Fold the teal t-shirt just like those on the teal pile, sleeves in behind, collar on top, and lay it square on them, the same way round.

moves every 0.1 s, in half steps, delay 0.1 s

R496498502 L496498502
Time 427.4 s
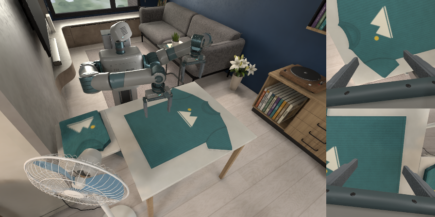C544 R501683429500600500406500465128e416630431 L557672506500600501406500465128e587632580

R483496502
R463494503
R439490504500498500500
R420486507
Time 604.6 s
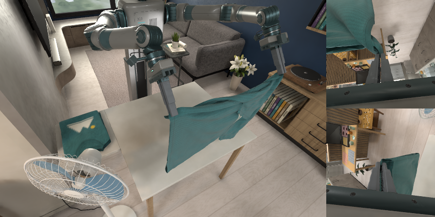C544 R515606353533573440465568564005e432580450 L645606424533573440589498546003e607575547

hold
hold
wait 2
R494508510 L494508510501502497500
R490520516 L490520516502504495500
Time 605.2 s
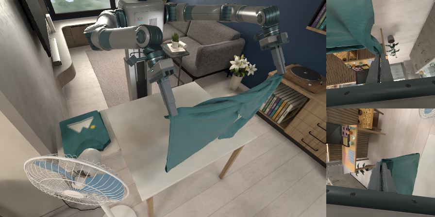C544 R515606353533573440465568564005e432580450 L645606424533573440589498546003e607575547

R487532522 L488530524502506495500
R485536528 L485534528502508495500
R484538531502500499500 L485536532504508495500
R481540534 L481540534504508495500
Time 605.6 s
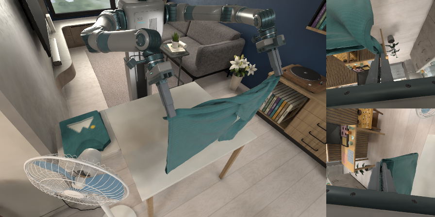C544 R514611355533573440465568564005e427582449 L643611426533573440590495544003e610577551

R480542535 L481542537506508495500
R478544536 L481544537506508495500
R479544538503500501500 L479546538506508495500
R478548540 L478546540506510495500e520520530
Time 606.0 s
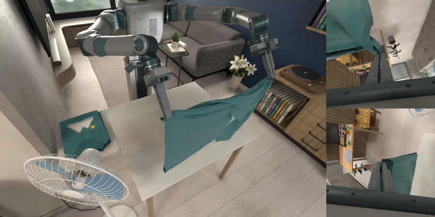C544 R511617360533573440465568564005e420587448 L641618431533574441591491540003e614580557

R477550543 L477550543506510495500e520518530
R473552545503500501500 L476552546506512495500e521518537
R471556549 L474556551508512494500
R469560554504500503500 L472560555507512492500
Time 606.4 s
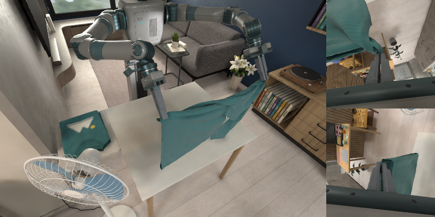C544 R508626367532574441465567565005e412591448 L637626437532574441593487535003e618583563

R468562557 L469562558509512491500
R466566560504500503500 L468564561510514493500
R465566563505500502500 L466566565512514492500
R462568566 L465568567512516492500
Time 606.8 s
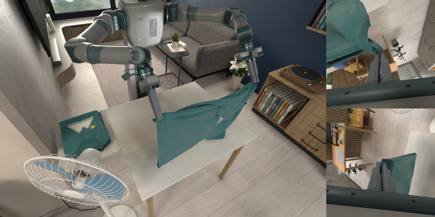C544 R503636375531575442464566566005e404596449 L633636446532575442594482528003e622586570

R463568568505500502500 L464570570512514492500
R461570569505500502500 L464568570512516492500
R461568569504500503500 L462568571512516492500
R461570569506500504500e457522513 L464570570512516492500
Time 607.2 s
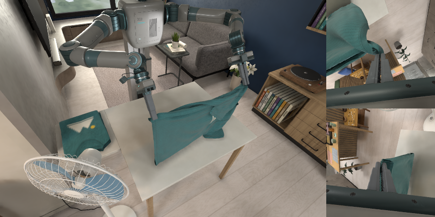C544 R497647385531577444463564568005e396601451 L627647456531577444595476519003e625590578

R461568569e462524513 L462570571510516493500
R461568569506500504500 L464568570510514493500
R463566568 L463566568510514493500
R462566566506500504500 L465564567512514492500
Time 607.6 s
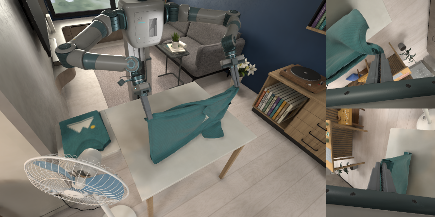C544 R491658396530579446462561569005e388605453 L622658467529579446595471509003e628594585

R462566566 L465564567512516492500
R460566567506500504500 L465564567512516492500
R461564569 L464566570512516494500e506518529
R462564571506500504500 L462566571512516494500e505518527
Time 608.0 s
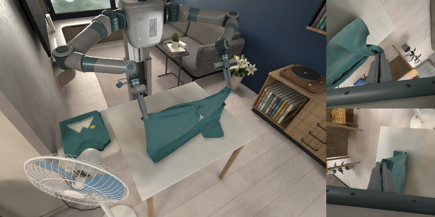C544 R485669406529581448461559571005e382610456 L616669477529581448594467500003e629598590

R462564571 L462564571510516493500e504518525
R462566571506500504500 L462566571510516493500
R461564569506502504500 L464564570510516493500
R461562569506502504500 L464562570512516494500
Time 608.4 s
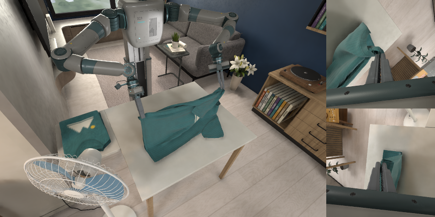C544 R479680417527583451460556572005e377614459 L610679488527583451592463490003e630601595

R461562569506500504500 L462562571513516495500
R461562569506500504500 L462562571512514496500
R461560569506500504500e479518515 L463562568512514496500
R463560568506500504500 L463562568510512497500
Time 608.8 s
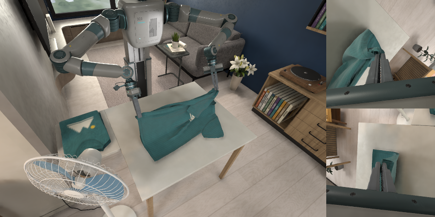C544 R473690428525585453459553574005e372619462 L605690499526585454590462479003e630605599

R463560568506500504500 L463560568510512497500
R463560568506500504500 L464560570511512499500
R463560568506500504500 L463558568511512499500
R463558568509500504500 L465558567511510499500
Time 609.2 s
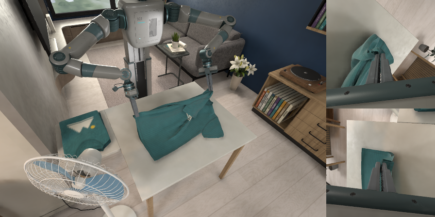C544 R468700438524587456458550576005e369622465 L599700510524587456588462471003e630609603

R462558566509500504500 L463560568511510499500
R462558566509500504500 L465558567511510499500
R462558566507500505500 L465558567511510499500
R462556566507500505500 L465556567509508500500
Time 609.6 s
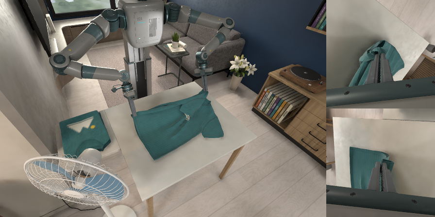C544 R462709449522589460457546578005e366626468 L593709520522589460586463464003e630614605

R464554566507500505500 L465554567509508500500
R464552566508500503500e489516514 L466554566509508500500
R466550565508500503500e491516513 L466550566511510499500
R463550564509500504500 L466548565512510501500
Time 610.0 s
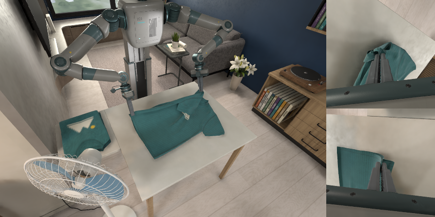C544 R456718459520591464456542580005e363630471 L588718530520591463584465459003e629618608

R465546563507500505500 L466546565512510501500
R465546563507500505500 L466546562510510502500
R466542562507500505500 L466544562510510502500
R466542562509502504500 L466542562510510502500
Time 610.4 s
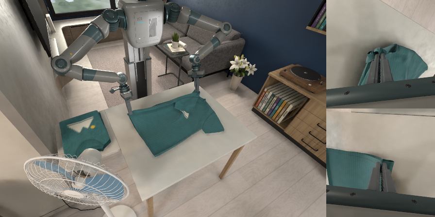C544 R451726468518593467455537581005e361633473 L582726540518593468582468452003e628622609

R466540562509502504500 L468540561510510502500
R467538559509500504500 L468538561510510502500
R467536559507500505500 L468538561510510502500
R467536559507500505500 L467536559509510500500
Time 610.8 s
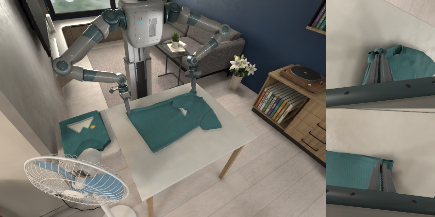C544 R446733478516595472455532583005e360637476 L577733550515595472579471446003e627626611

R467534559507500505500 L469534558509510500500
R470532556509500504500 L470530556509508500500e494518496
R478522540 L478522540507506501500
hold
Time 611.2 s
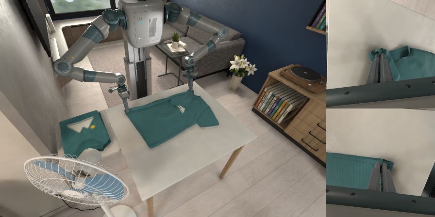C544 R441739487513596476454528584005e358640479 L572738559513596475576474441003e626630612

hold
hold
hold
hold
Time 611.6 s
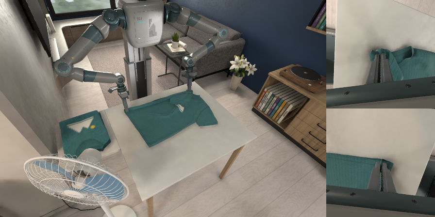C544 R439740490513597477454526585005e358640480 L571740562513596477576476439003e625630612

hold
R497498504501500502510 L499498503501500502510
R497498504501500502517 L497498504503498501517
R497496504503500501500 L497496504
R499494503503500501505 L497494504503496501504
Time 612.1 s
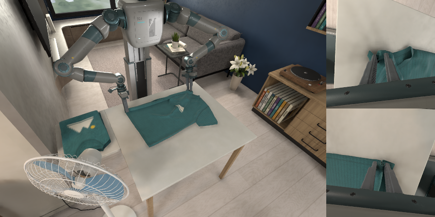C544 R439740490512597478454525585022e358640480 L571740562512597478576476440020e626630612

R499488503503500501500 L499488503502494504500
R499480503504500503504 L499482503502490504505
R499470503e502480486 L499470503501484506500
R498460501504500503505e500476487 L497462504501480506505
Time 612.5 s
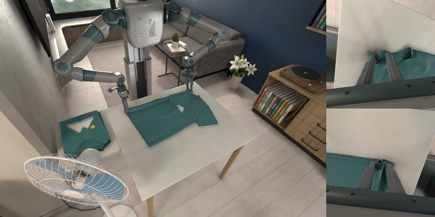C544 R439738490511597479454524585031e358640480 L571738562512597479579478442029e626629612

R499454503e496476488 L499454503501476506500
R496452502504500503500e495476491 L499452503502474508500
R498454501504500503500 L500454500502470508500
R502456499504500503503 L500456500499468507503
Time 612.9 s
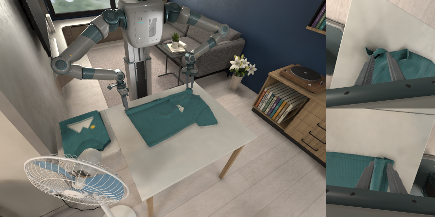C544 R439731490510598481453522586036e357636478 L571731562510598481586482453034e627626614

R506458495 L502458499499468507500
R508458489504500503500 L504458495499466507500
R512458485 L507458492500464509500
R513456482504498503500 L508456489500460509503
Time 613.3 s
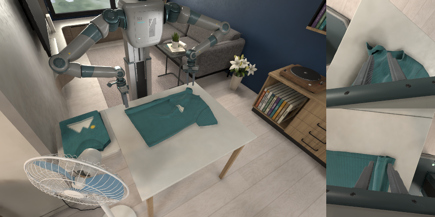C544 R440725489509598483453519586039e357633476 L571725562509598483594486469037e628623617

R517456476504498503500 L510456488502458508500
R519456472504498503504 L511456486502456508500
R522456469 L512456485500456509500
R524456468503500501500 L513456482500454509503
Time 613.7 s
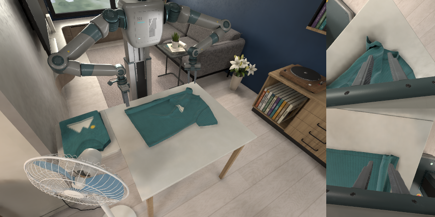C544 R443718485508599485452517586043e358629474 L573718559508599486599491492040e628620618

R525458465503498501500 L515456481500454509500
R527458464505498502503e523474475 L515458481500452509500
R527460461e525474474 L516460478500452509500
R528460463 L516462478502452508504
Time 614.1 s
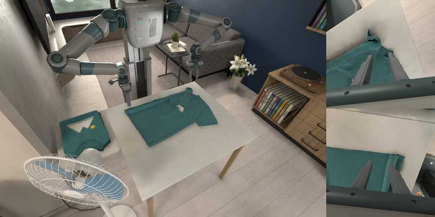C544 R447711479507599487451515586046e361626471 L575711556507599488598496518043e629616619

R528464463503498501500 L516464478501452506500
R527466461504498503503 L516466478501450506500
R527468461 L516468478499450507500
R527470461 L516470478501452506503
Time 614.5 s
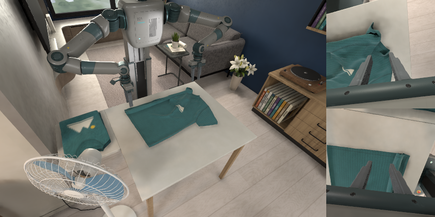C544 R451706473506599489450513586049e365622467 L578706553506599490590499543047e630614619

R526474467503498501500 L514474479501452506500
R523476466 L512476480501454506500
R522480469504498503500 L513480482501454506500e503486487
R522482469 L513482482501456506500e500492487
